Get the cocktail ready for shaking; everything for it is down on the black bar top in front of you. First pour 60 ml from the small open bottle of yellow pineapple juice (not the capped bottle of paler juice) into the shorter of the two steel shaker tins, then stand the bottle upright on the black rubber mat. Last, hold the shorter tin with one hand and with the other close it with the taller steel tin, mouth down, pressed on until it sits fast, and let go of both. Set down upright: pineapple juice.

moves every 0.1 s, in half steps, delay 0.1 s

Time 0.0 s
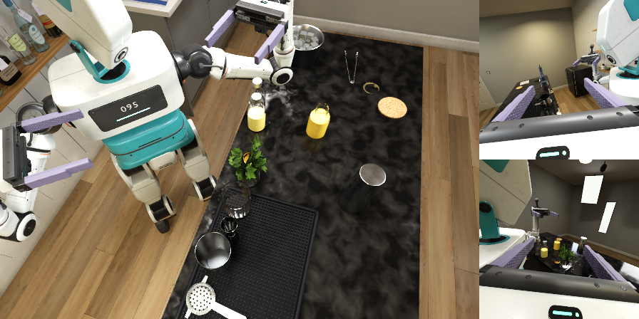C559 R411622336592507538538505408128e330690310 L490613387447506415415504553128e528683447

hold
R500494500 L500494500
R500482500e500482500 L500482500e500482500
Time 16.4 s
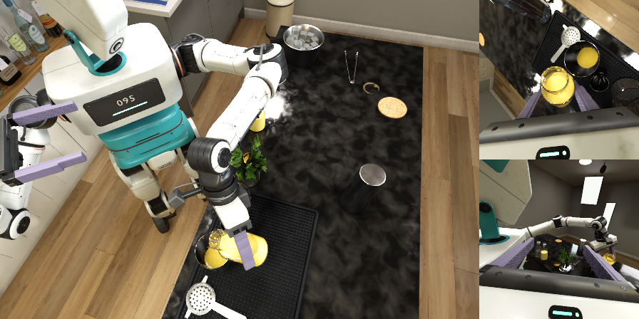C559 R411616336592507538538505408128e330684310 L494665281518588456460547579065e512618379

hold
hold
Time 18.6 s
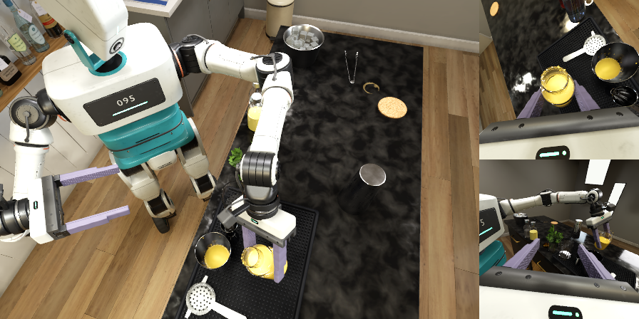C559 R431647311589525538539503408099e337691313 L507673273502586449421532552065e517627381

R542572443493500514500 L512536492492476524500
R542572443491500513500 L509538492492476524500
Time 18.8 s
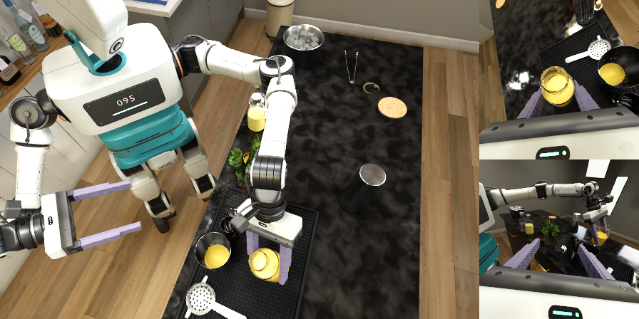C559 R435656305587531538540502408099e339691312 L509678272498585447413525543065e519630382

R543572441493500512500e532498494 L507540493492476524500
R543572441493502512500e536496493 L508540495493476526500
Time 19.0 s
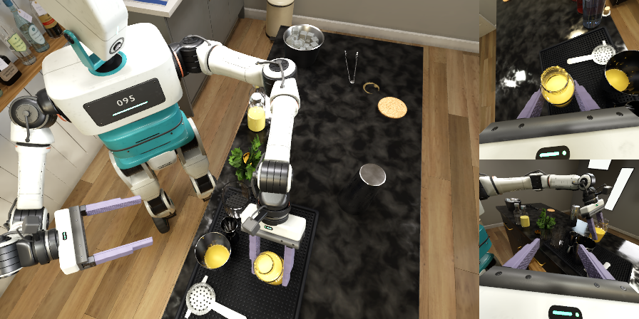C559 R440664298586535538540502408099e343691311 L509683271496582444408518534065e521634384

R543572444493502512500 L510540494493476526500
R543572444493500512500 L510540494492478524500
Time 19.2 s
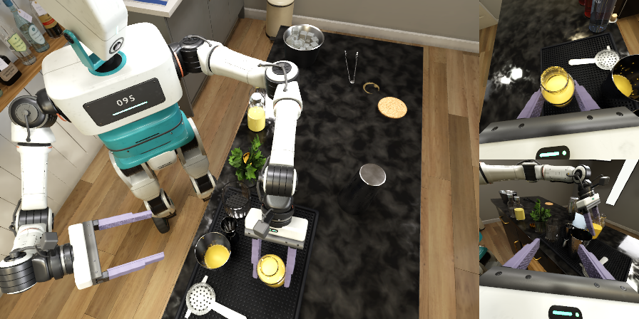C559 R445672292584540537540501408099e347690311 L511687270492580441403509524065e523637385

R543572441493500512500 L506540494494484516500
R543570444493502512500 L503538498496490509500
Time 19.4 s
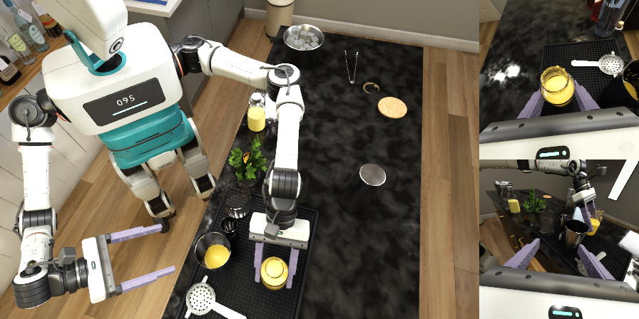C559 R450680285582544537541501409099e351688309 L512692269491578438402503518065e524641386

R543560460494502509500 L500528500
R545546478495502508500 L500518500501500502533
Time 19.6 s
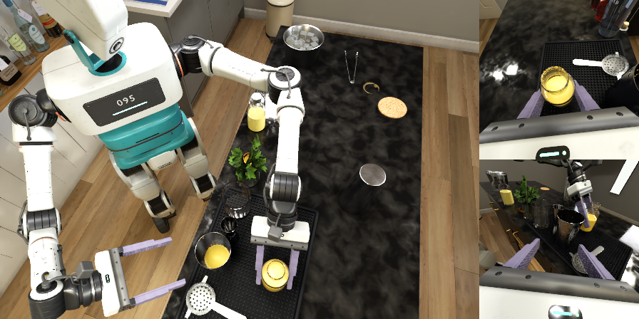C559 R455687281580548536541500409099e356686308 L512696269491578438401501516065e524643387

R539528494 L501510502500500500500
R527516502498502501500 L498504501
